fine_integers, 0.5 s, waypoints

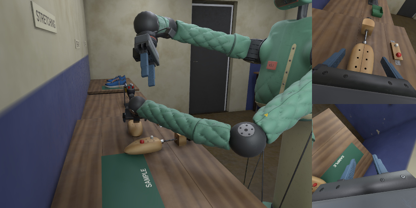R 867 170 369, 17 60 -78, 51 62 59, 50. L 802 -325 66, -11 -79 -61, -99 15 -1, 106. Base. Camera 1052 786 460, -31 -91 -26, -95 32 -1
86726,17043,36859,-8787,-28100,-10375,5022,80164,-32485,6615,15223,-17816,7653,10582,0,0,0

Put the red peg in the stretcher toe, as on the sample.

86716,17030,36868,-8786,-28098,-10381,5022,72164,-34304,9080,18498,-16564,7788,6582,1,-3,-2
